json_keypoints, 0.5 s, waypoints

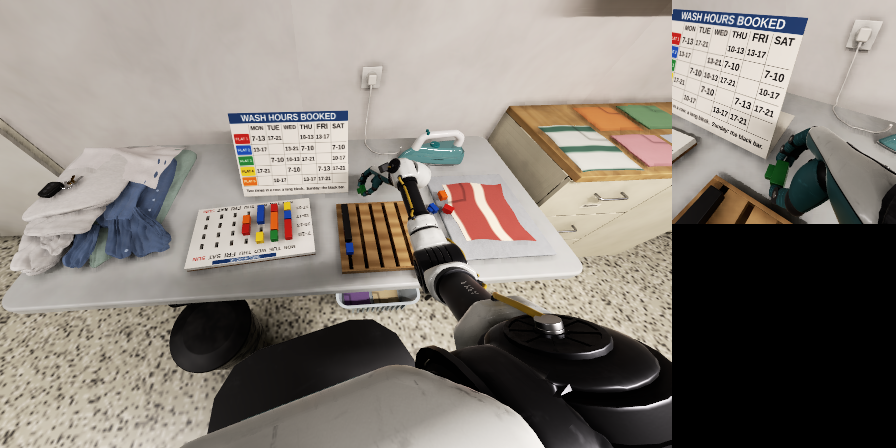R 635 -315 802, 11 51 -86, 99 -10 7, 31, tips 15 23 124, 24 69 125, 6 69 125, -10 42 56, -22 42 51. Base. Head -17 52. Camera 87 -26 1419, 55 -18 -81, -30 -95 1
{"arm": {"points": [621.0, -375.9, 904.7, 609.4, -312.7, 800.2, 660.1, -317.9, 804.0], "thumb": [14.8, 22.9, 124.1], "index": [23.8, 68.7, 125.5], "middle": [6.1, 69.2, 124.8], "ring": [-10.3, 41.5, 56.1], "little": [-21.8, 41.6, 51.0]}, "base": [0.0, 0.0, 0.000], "head": [-0.302, 0.901]}

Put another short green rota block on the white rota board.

{"arm": {"points": [578.6, -372.9, 924.3, 583.4, -337.1, 808.5, 617.6, -330.3, 817.6], "thumb": [16.1, 39.1, 120.5], "index": [22.8, 58.7, 123.5], "middle": [5.5, 62.3, 122.9], "ring": [-10.2, 43.4, 55.4], "little": [-21.4, 41.6, 50.7]}, "head": [-0.300, 0.899]}
